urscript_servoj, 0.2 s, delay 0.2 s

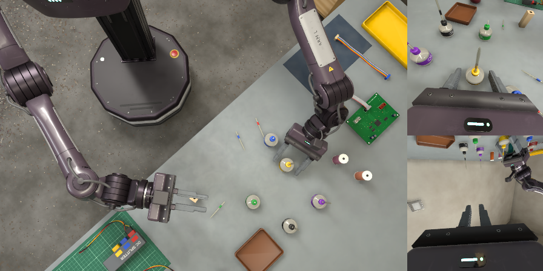R joints 59 -17 -25 33 -49 8 10, 649 276 207, 23 97 0, -97 23 0, 18. L joints 55 76 -72 59 -38 40 -133, 565 538 21, 60 -47 -65, -62 -79 0, 64. Torso joints 718. Camera 607 281 994, -15 1 -99, 8 100 0
servoj([1.0297, -0.2937, -0.4325, 0.5803, -0.8530, 0.1416, 0.1813]) # right
rq_move(214) # right
servoj([0.9552, 1.3289, -1.2545, 1.0302, -0.6664, 0.7023, -2.3277]) # left
rq_move(106) # left
set_torso([0.718])

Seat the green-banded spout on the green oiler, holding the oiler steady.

servoj([0.9349, -0.2363, -0.3982, 0.7610, -0.8961, 0.0558, 0.2404]) # right
rq_move(200) # right
servoj([0.9940, 1.3852, -1.2470, 1.0816, -0.7180, 0.7014, -2.3275]) # left
